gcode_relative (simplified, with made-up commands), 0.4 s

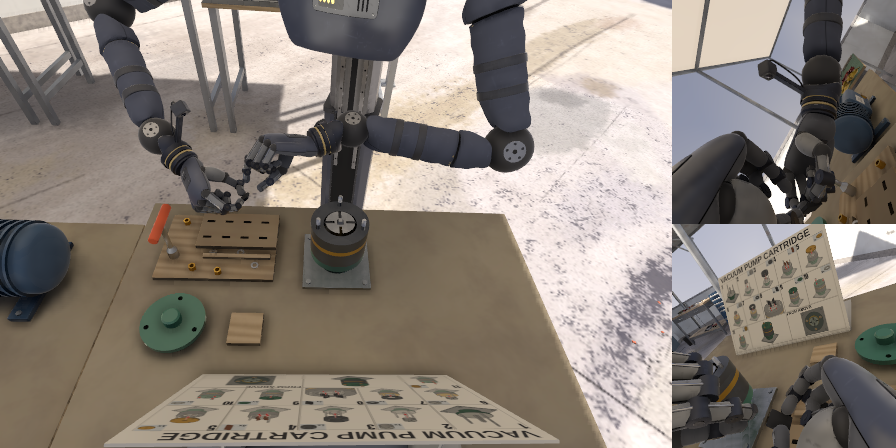R 384 -126 951, -23 87 -44, 97 26 0, 4, tips 18 33 107, 19 59 108, 7 45 64, -10 42 58, -22 41 52. L 362 -110 989, 63 -39 -67, -20 75 -63, 8, tips 15 -30 125, 16 -63 125, 6 -44 75, -10 -40 66, -21 -39 60. Base. Camera 864 145 1490, -65 -11 -75, -23 97 6

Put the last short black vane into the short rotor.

T1 G91 G1 X0.0 Y0.0 Z0.0 A0.0 B0.0 C0.0 S0.5
T2 G91 G1 X2.8 Y-2.6 Z-3.6 A0.0 B0.0 C0.0 S8.2
